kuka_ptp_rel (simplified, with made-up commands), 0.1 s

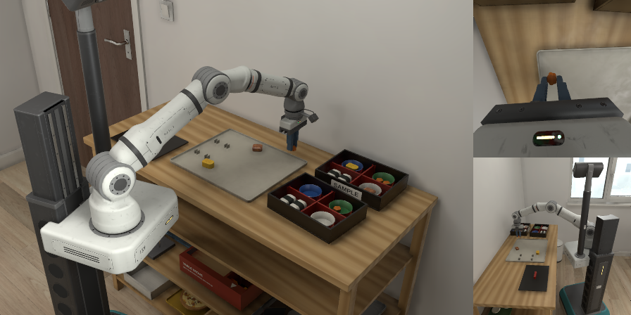R joints -61 57 56 0 67 77, 403 623 77, 0 0 -100, -26 -96 0, 18. Torso joints 516. Base. Camera 911 -1049 1073, -34 78 -52, 92 40 0

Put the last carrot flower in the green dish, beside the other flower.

PTP_REL {A1 1.49, A2 -1.28, A3 1.40, A4 0.00, A5 -0.18, A6 -0.99}
GRIP(16.9)
